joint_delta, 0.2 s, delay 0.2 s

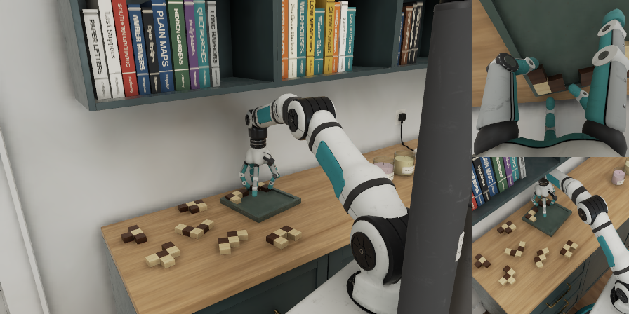R joints 25 55 52 0 73 -43, 704 -305 43, 0 -1 -100, 95 30 0, 75, tips 0 -44 147, 104 -34 137, 26 35 146, -29 39 146, -96 -32 141. Torso joints 616. Base. Camera -170 560 564, 72 -62 -32, -66 -75 -4

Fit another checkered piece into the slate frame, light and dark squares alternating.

R456479511500513674501t500498500i508498493m501502500r501499500l484495489 B500500500
